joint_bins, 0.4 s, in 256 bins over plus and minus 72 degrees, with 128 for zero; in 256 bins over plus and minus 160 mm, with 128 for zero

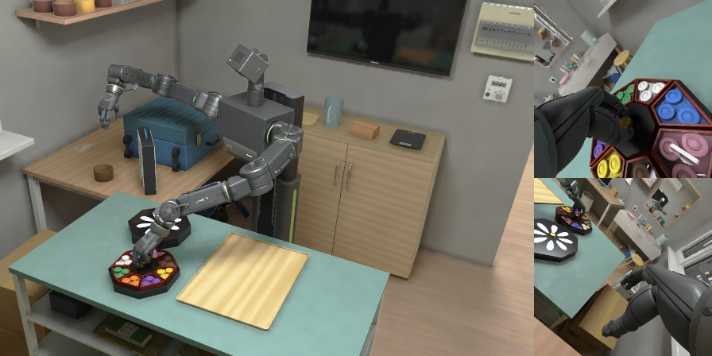R joints 124 88 -98 106 102 -77 -5, 452 -401 302, 1 0 -100, 91 42 0, 70, tips 13 -2 105, 20 80 105, 5 81 106, -8 34 55, -18 33 50. L joints 90 26 -111 65 72 -40 48, 693 150 56, 0 -2 -100, -99 11 -1, 13, tips 12 -27 104, 20 -53 105, 5 -53 105, -8 -36 47, -18 -35 43. Torso joints 697. Base. Camera 1449 1347 1143, -65 -59 -48, -69 72 6

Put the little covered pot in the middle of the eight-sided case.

128 128 128 128 128 128 128 221 128 128 128 128 128 128 128 128 128 128 128 128 128 128 128 128 128 128 128 128 128 128 61 127 139 131 129 121 130 128 121 130 128 128 128 128 128 128 128 128 128 128
